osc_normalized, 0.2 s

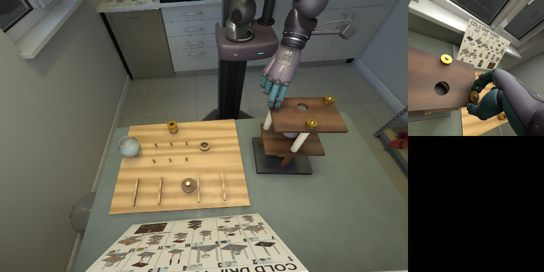R 565 23 275, 0 0 -100, 84 -55 0, 32, tips 15 23 125, 23 70 126, 6 71 125, -10 40 66, -21 39 60. Base. Camera 957 -191 662, -58 -2 -82, 5 100 -5

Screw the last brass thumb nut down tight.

[0.000, 0.000, 0.000, 0.000, 0.000, 0.000, 0.39, -0.004, 0.019, -0.001, -0.001, -0.023, 0.001, 0.003, -0.021, 0.001, 0.000, 0.000, 0.000, 0.000, 0.000, 0.000, 0.000, 0.000, 0.000]
